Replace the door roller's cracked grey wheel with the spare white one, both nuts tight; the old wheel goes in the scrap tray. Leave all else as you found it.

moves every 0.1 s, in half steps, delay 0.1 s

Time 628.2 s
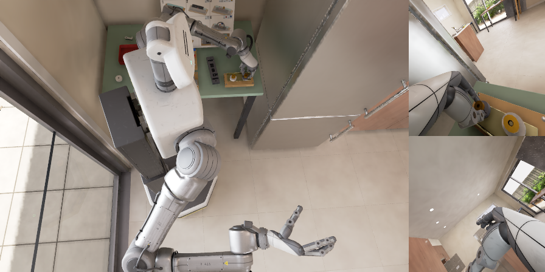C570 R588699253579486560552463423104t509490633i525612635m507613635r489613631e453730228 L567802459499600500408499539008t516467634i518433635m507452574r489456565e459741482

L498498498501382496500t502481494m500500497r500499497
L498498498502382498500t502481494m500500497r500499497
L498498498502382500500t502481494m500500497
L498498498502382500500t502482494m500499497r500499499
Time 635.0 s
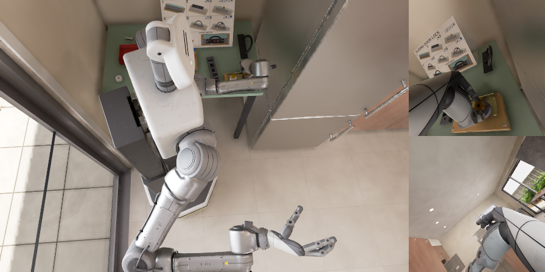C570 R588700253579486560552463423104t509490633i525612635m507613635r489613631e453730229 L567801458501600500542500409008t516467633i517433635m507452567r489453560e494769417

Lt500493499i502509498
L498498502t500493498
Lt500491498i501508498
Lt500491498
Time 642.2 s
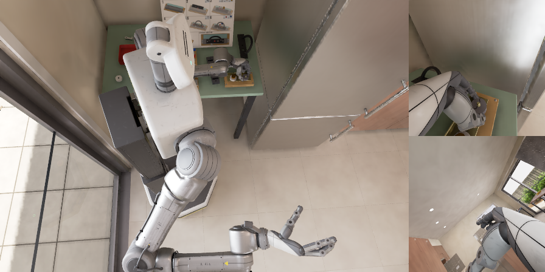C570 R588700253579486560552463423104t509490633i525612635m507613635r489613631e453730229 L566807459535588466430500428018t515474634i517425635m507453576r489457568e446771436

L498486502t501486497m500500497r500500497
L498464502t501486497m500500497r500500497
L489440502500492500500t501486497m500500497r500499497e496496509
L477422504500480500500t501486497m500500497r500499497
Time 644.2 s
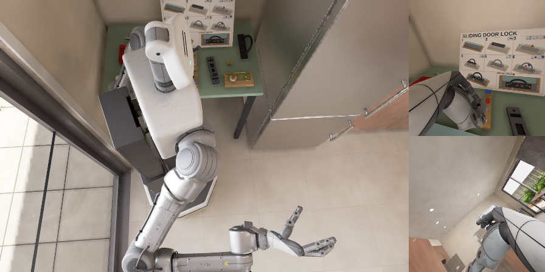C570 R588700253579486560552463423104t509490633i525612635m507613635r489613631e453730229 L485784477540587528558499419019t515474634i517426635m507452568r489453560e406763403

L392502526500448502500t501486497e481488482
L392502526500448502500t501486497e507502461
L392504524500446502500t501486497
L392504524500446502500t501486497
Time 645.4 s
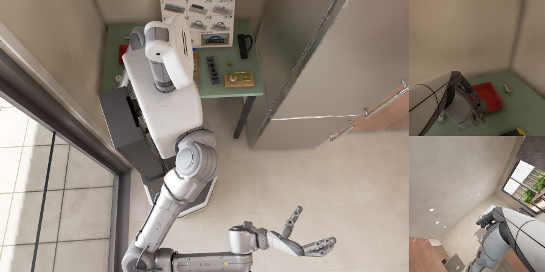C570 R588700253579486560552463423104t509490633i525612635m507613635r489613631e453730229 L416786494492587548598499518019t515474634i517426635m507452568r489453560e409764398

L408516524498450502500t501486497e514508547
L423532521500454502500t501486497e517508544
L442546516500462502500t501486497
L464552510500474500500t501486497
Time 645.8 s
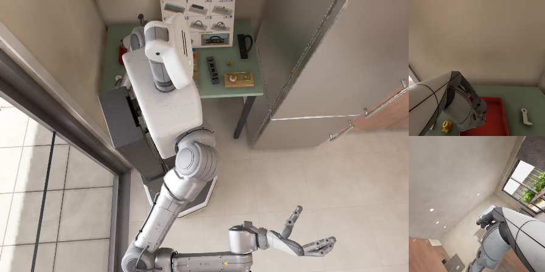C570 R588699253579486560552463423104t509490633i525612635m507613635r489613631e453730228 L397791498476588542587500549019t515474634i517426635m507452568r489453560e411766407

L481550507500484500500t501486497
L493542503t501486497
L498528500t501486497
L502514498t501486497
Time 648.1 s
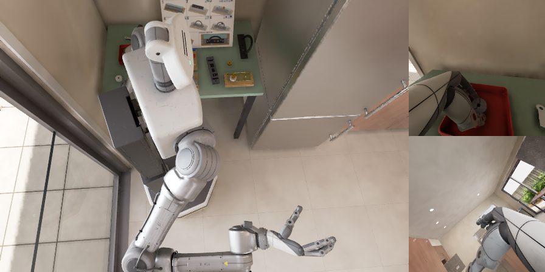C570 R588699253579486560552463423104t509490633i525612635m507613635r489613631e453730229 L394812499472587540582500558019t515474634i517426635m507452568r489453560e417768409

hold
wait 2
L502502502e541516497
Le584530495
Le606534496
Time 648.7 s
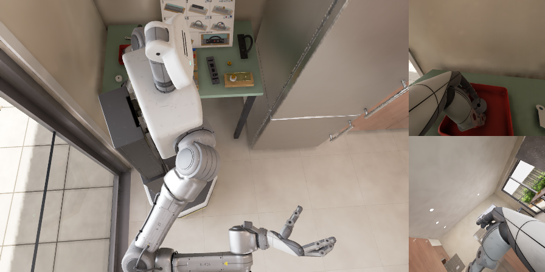C570 R587699253579486560552463423104t509490633i525612635m507613635r489613631e453730229 L394812499473588540582499558019t515474634i517425635m507452568r489453560e420770409

Le609528503
Le612520510
Le611514516
Le610508523
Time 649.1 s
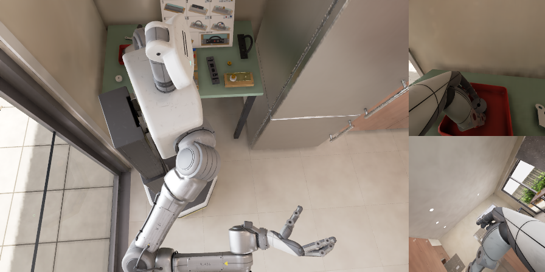C570 R588700253579486560552463423104t509490633i525612635m507613635r489613631e453730229 L394812499473588540582499557019t515473634i517425635m507452568r489453560e442775409

L500502498e609500529
Le607492537
Le604486545
Le601480550
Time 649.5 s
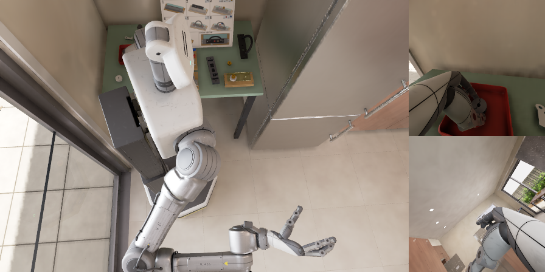C570 R588700253579486560552463423104t509490633i525612635m507613635r489613631e453730229 L394812499473588540582499557019t515474634i517425635m507452568r489453560e464776415

Le595474557
Le590466563
Le585460570
Le576452574
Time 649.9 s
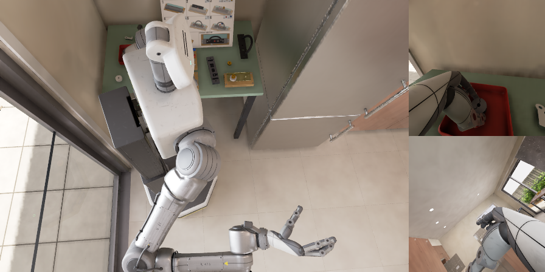C570 R588700253579486560552463423104t509490633i525612635m507613635r489613631e453730229 L394812499473587540582499557019t515473634i517425635m507452568r489453560e488768431

Le569446579
Lt501488497i501513497e561440582
Lt500495499i500506499e540456560
L500504500t500501500i501500500
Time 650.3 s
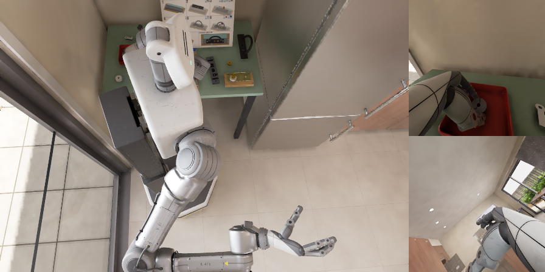C570 R588700253579486560552463423104t509490633i525612635m507613635r489613631e453730229 L394812499473587540582499557019t515473634i517425635m507452568r489453560e498760443

Li501500500
L498502498i501500500
L498486498t500502500i500500499
L499462496t500503500i500499499
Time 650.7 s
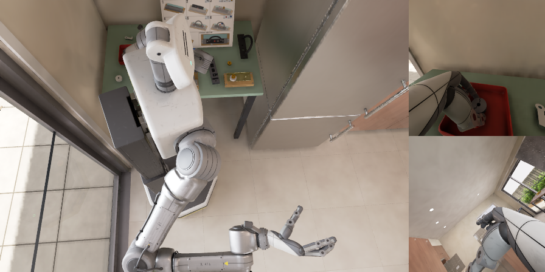C570 R588700253579486560552463423104t509490633i525612635m507613635r489613631e453730229 L394812499472587540582499558021t514474634i517423636m507452568r489453560e501757446

L498432489500504500500t499507500i500495500m500501502r500501502
L496412479500510500500i499494500m500501506r500502505
L492400462500514500500m500500506r500503507e531470518
L491400446498516500500t500501500m500500507r500502507e526474513
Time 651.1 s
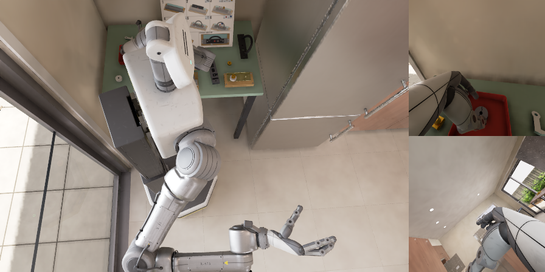C570 R588700253579487560552463423104t509490633i525612635m507613635r489613631e453730229 L394799497474587541584499555028t514480634i517419635m507453570r489454562e504754448

L490412429498516500500m500500506r500501505e514496492
L489426413500516500500m500501505r500500504e499518469
L485442400500516500500e486534455
L480456395498518500500e471544444
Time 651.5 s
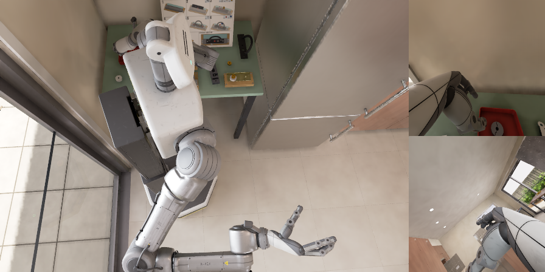C570 R588700253579487560552463423104t509490633i525612635m507613635r489613631e453730229 L392779480479587544590499543030t513481634i516417635m507453579r489457571e507755444

L473496410498528500500e454560415
L467546431500542500500m500500501e441566386
L463574447500546500500e445554397
L461576455500542500500e450536426
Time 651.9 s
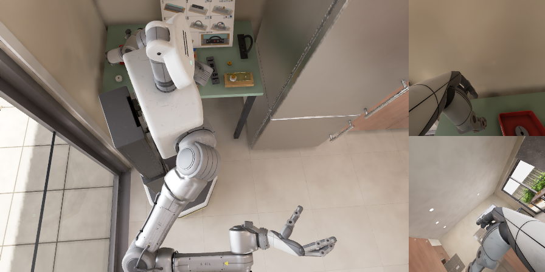C570 R588700253579486560552463423104t509490633i525612635m507613635r489613631e453730229 L388780465488587547597500525030t513481634i516417635m507453580r489456571e499764429

L469570466500532500500e464520463
L478564476500522500500e477510492
L486554487500512500500e491500517
L494542497e498496520
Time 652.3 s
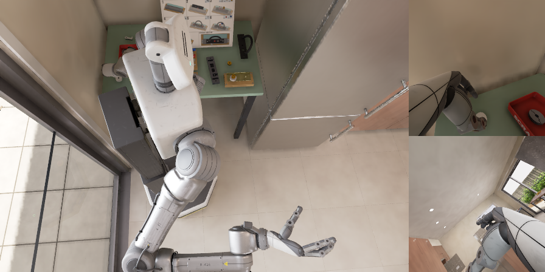C570 R588700253579486560552463423104t509490633i525612635m507613635r489613631e453730229 L382796456500587549600500499030t513481634i516417635m507453580r489456571e491770420

L500526500498500500500e504496513
L502512500
L500504500
hold
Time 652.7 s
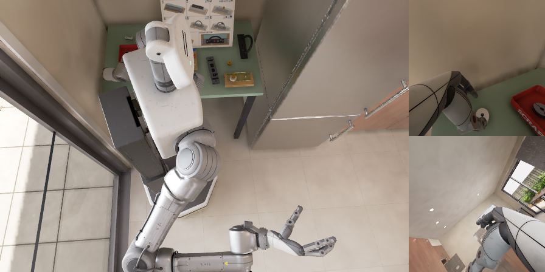C570 R588700253579486560552463423104t509490633i525612635m507613635r489613631e453730229 L381800456501588548600500498030t513481634i516417635m507453580r489456571e491769422

hold
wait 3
L499500504
hold
hold
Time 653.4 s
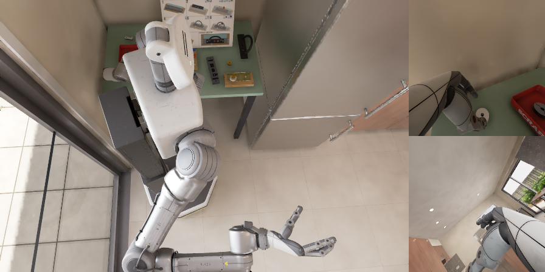C570 R588700253579486560552463423104t509490633i525612635m507613635r489613631e453730229 L381801456501588548600500498030t513481634i516417635m507453580r489456571e491769422

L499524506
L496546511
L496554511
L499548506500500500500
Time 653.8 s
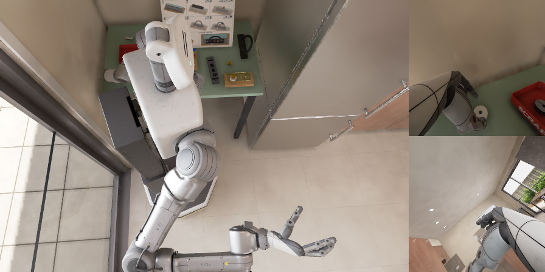C570 R588700253579486560552463423104t509490633i525612635m507613635r489613631e453730229 L381807458501588548600500498030t513481634i516417635m507453580r489456571e491769422

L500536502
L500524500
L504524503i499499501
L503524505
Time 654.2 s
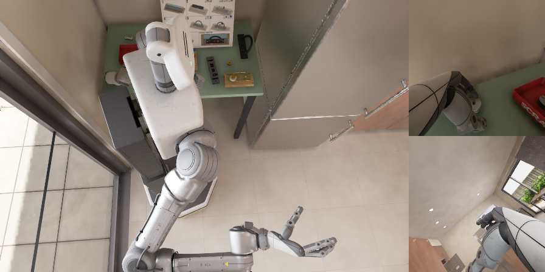C570 R588700252579486560552463423104t509490633i525612635m507613635r489613631e453730229 L380811458499587549600502498029t513481634i518419634m507453580r489456571e491769421

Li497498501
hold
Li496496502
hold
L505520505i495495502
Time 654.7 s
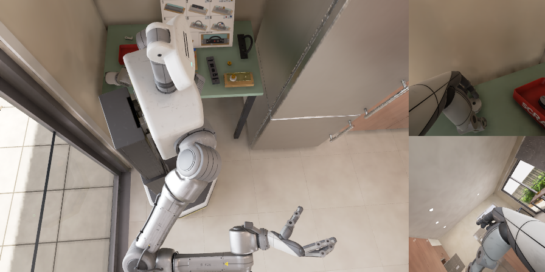C570 R588700252579486560552463423104t509490633i525612635m507613635r489613631e453730229 L380811458498587549600503498028t513481634i518420635m507453580r489456571e492769420

L505504505i495494501
L503484505i495494500e496500511
L499468504i496495500e493498515
L498458502i499499499e494498511
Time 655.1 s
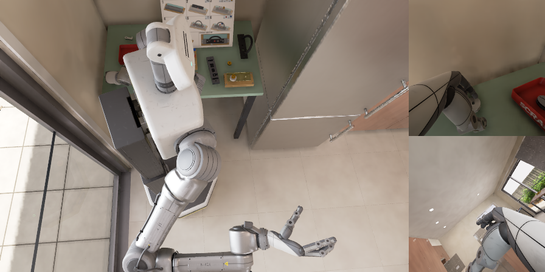C570 R588700253579486560552463423104t509490633i525612635m507613635r489613631e453730229 L381809458500587548600501498031t513481634i514414636m507453580r489456571e492769422

L500464498i502503499e495500507
L500474498
L500484502
L499492504
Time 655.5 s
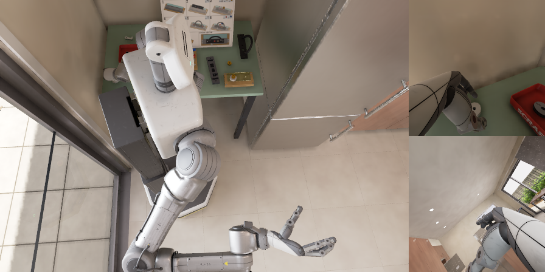C570 R588700253579486560552463423104t509490633i525612635m507613635r489613631e453730229 L381802458501588548600500498030t513481634i516416635m507453580r489456571e491769423

hold
hold
L500500500
hold
hold
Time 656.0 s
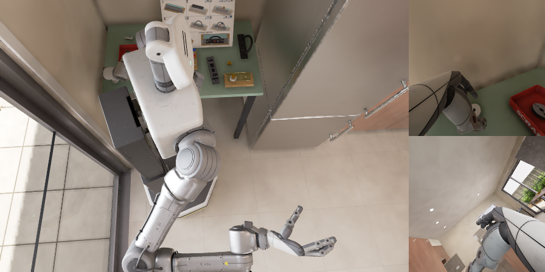C570 R588700253579486560552463423104t509490633i525612635m507613635r489613631e453730229 L381802458501588548600500498030t513481634i516417635m507453580r489456571e491769423

hold
L483518491
L471536483
L472546485
L483546491
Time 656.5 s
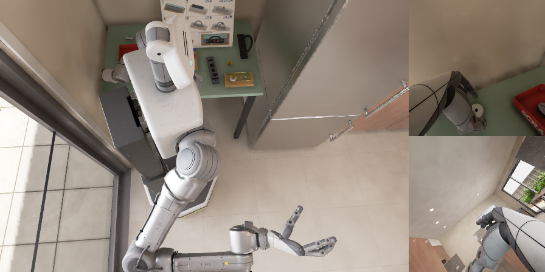C570 R588700253579486560552463423104t509490633i525612635m507613635r489613631e453730229 L377806456501588548600500498030t513481634i516417635m507453580r489456571e487771420

L492538497
L500528500
L502516502
hold
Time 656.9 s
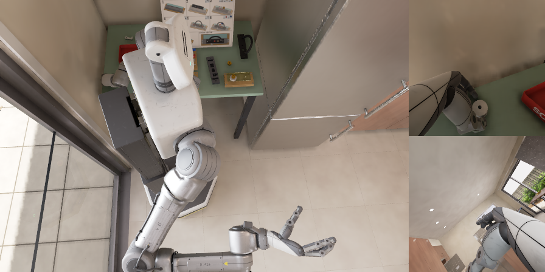C570 R588700253579486560552463423104t509490633i525612635m507613635r489613631e453730229 L376813455501587549600500498029t513481634i516417635m507453580r489456571e486771419

L500512502
hold
Lt499502501
hold
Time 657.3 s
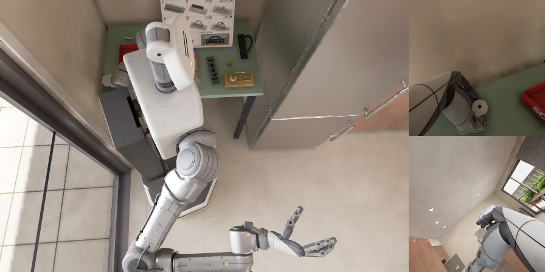C570 R588700253579486560552463423104t509490633i525612635m507613635r489613631e453730229 L376813455502587549600499498029t514481634i516417635m507453580r489456571e486771419

Lt500501501i500501500
L502508502t500497500i500505500
L501504504t500496500
L501502504500500502500i500504500
Li500504500
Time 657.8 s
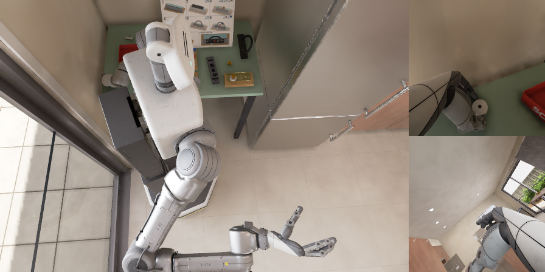C570 R588700253579486560552463423104t509490633i525612635m507613635r489613631e453730229 L376813455502587548600499498027t514480634i516420635m507453580r489456571e486771419

Lt501496500i500504500
Lt501496500i500504500
Lt501495500i500504500
Lt501495500i500504500
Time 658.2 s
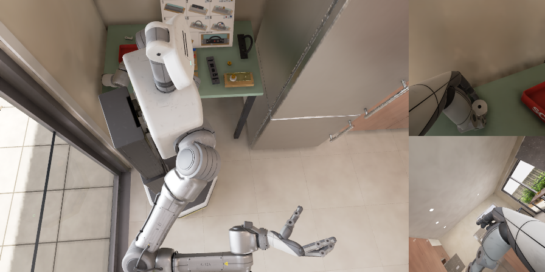C570 R588700253579486560552463423104t509490633i525612635m507613635r489613631e453730229 L376813455501587549600499498022t514477634i516425635m507453580r489456571e486771419

Lt500499500i500501500
Lt501494499i501505499m500500499r500500499
Lt501488497i502511497m500500497r500500497
Lt501484497i502514497m500500496
L500498502t501485497r500500497
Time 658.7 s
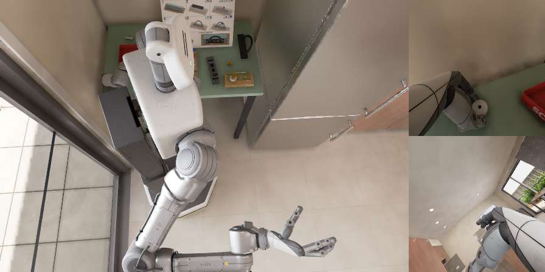C570 R588700253579486560552463423104t509490633i525612635m507613635r489613631e453730229 L376813455501587549600500498020t514476634i517426635m507453579r489456570e486771419

L502480502500502500500t501485497i501513497m500500497r500500497
L503456507500506500500t501488498i501512497m500500497r500500497e498500502
L510430512500516500500t500493499i500508498m500500497r500500497e491500506
L519414522500526500500t500494499i500506499m500500497r500499497e484504501
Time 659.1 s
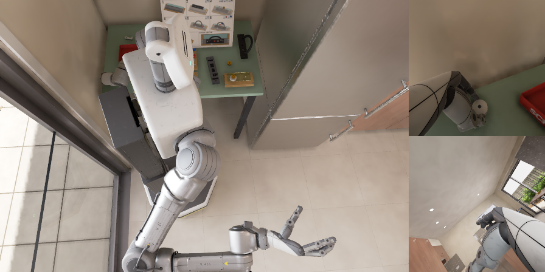C570 R588700253579486560552463423104t509490633i525612635m507613635r489613631e453730229 L376808456502587549600500497019t514475634i516427635m507453575r489456566e486771419

L539412541500536500500t500492498i501507498m500500497r500499497e485504505
L560422561500544500500t501490498i502509498m500500497e491502505
L579448581500546500500t501489498i502511498m500500497r500499498e508498503
L593476592500546498500t501488497i502512497m500499498r500499498e524492502
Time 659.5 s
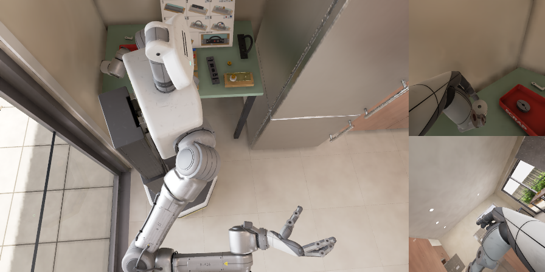C570 R588700253579486560552463423104t509490633i525612635m507613635r489613631e453730229 L384791463513588546596500473019t514475634i516426635m507453571r489455563e484771421

L601492597502544498500t501486497i502513496m500499498e539482531
L600494599502544498500t501485497i502514496m500499499r500499499e543478542
L601494597500542498500t501488498i501511497m500499499e535480531
L604492589500544498500t501486497i501513497e530484513
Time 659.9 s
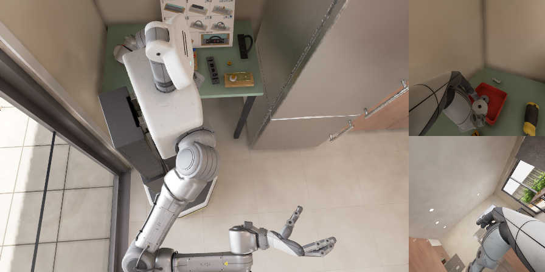C570 R588700253579486560552463423104t509490633i525612635m507613635r489613631e453730229 L408787485528588539581500442019t514475634i517427635m507452568r489454561e493767427

L612488579502546498500t501485497e530488503
L616484565502548498500t501485497e527490499
L615480549500552500500t501485497e515496495
L612478534500556498500t501486497e505500495
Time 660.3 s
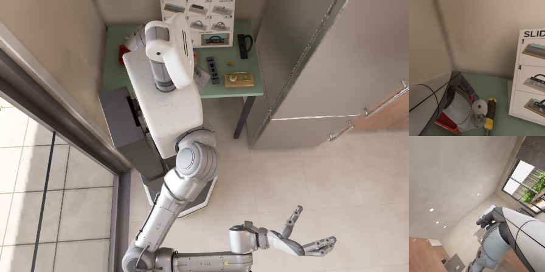C570 R588700253579486560552463423104t509490633i525612635m507613635r489613631e453730229 L429785499538588530561500421019t514475634i516427635m507451568r489454560e498765428

L612476520500560498500t501486497e501502494
L614472510500562498500t501486497e503498494
L617470502500560498500t501486497e517490505
L620470497500560498500t501486497e525486508
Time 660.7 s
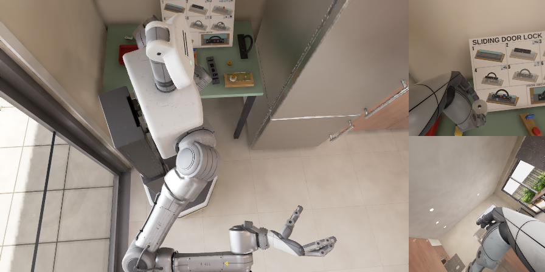C570 R588700253579486560552463423104t509490633i525612635m507613635r489613631e453730229 L453780503546588511524500403019t514475634i516427635m507451568r489454560e499765426

L623468495501562496500t501486497e523486508
L621468495498560498500t501486497e519486507
L620468497500560498500t501486497e494504497
L620468497500560498500t501486497e437536479
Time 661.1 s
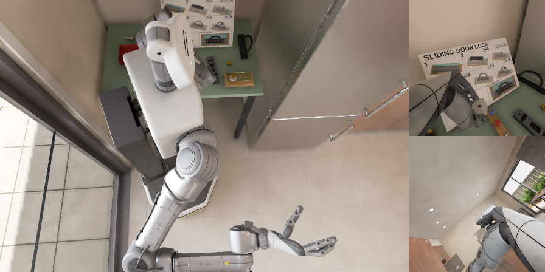C570 R588700253579486560552463423104t509490633i525612635m507613635r489613631e453730229 L478774501547588491481500402019t514475634i516427635m507451568r489454560e504762427

L619472493498560498500t501486497i502514496e398550480
L620476485499560496500t501486497e400538501
L618486478499560496500t501486497e428522518
L616494474499556496500t501486497e449512522
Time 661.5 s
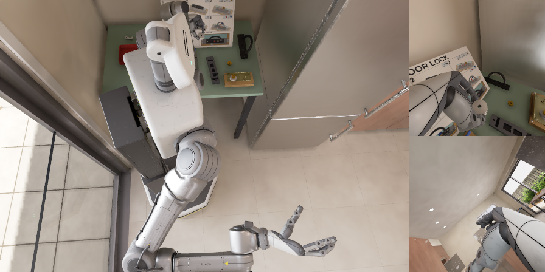C570 R588700253579486560552463423104t509490633i525612635m507613635r489613631e453730229 L507767499536588470437499423019t514475634i517427635m507451568r489454560e486770427

L616506464499538496500t501486497e455512502
L617516450499516496500t501486497e449516477
L609530434501500496500t501486497e441522457
L605542423501492496500t501486497e438520448
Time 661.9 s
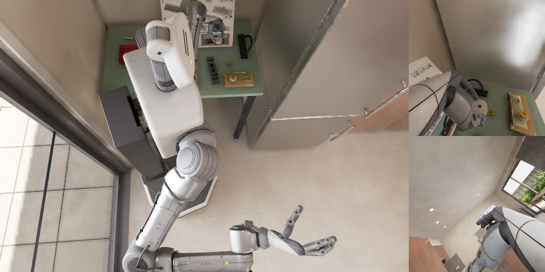C570 R588700253579487560552463423104t509490633i525612635m507613635r489613631e453730229 L528769492528588462421499439019t514475634i517427635m507451568r489454560e479772427

L595550419499488496500t501486497e437518452
L589552420499488496500t501486497e439512465
L580552427501488496500t501486497e447508476
L573548434500490498500t501486497e460504487
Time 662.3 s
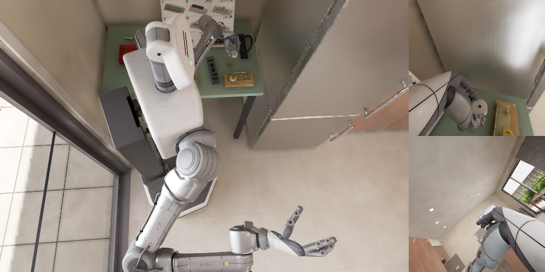C570 R588700253579486560552463423104t509490633i525612635m507613635r489613631e453730229 L551779473531588464425499434019t514475634i517427635m507451568r489454560e464775418

L563544442498492498500t501486497e472502495
L554544449498492498500t501486497e478500500
L539546464t501486497e477500504
L524548478500496498500t501486497e476500508
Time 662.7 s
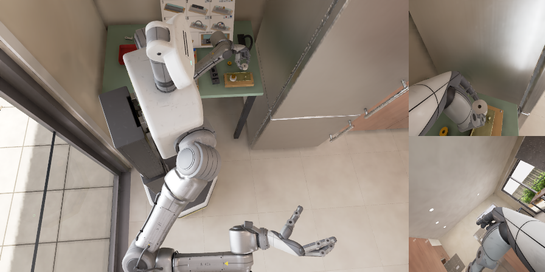C570 R588700253579486560552463423104t509490633i525612635m507613635r489613631e453730229 L563788463533588465428499430019t514475634i517427635m507451568r489454560e461776418

L510542490t501486497e473500516
L501532496t501486497e470498523
L498520502t501486497e475496526
L498510502t500490498i501509498e482496521
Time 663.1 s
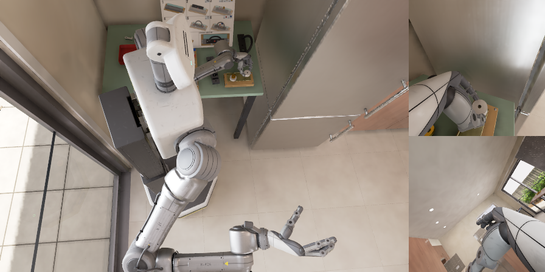C570 R588700253579487560552463423104t509490633i525612635m507613635r489613631e453730229 L567796460534588466429500429019t514475634i517427635m507451568r489454560e456775421

L498502502t500494499i500506499e490498510
Lt500494499m500500501r500500501e495500503
Lt500494499i501506499m500500502
Lt500494499r500501502
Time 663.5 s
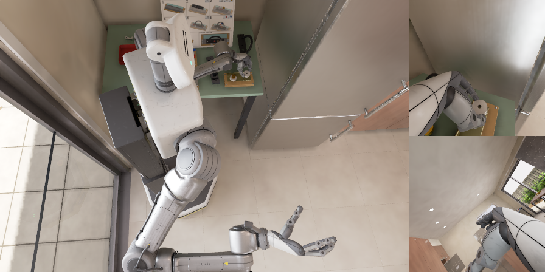C570 R588700253579486560552463423104t509490633i525612635m507613635r489613631e453730229 L567798460534588466429500429020t514475634i516426635m507451568r489454561e454775424

hold
hold
L498498500
hold
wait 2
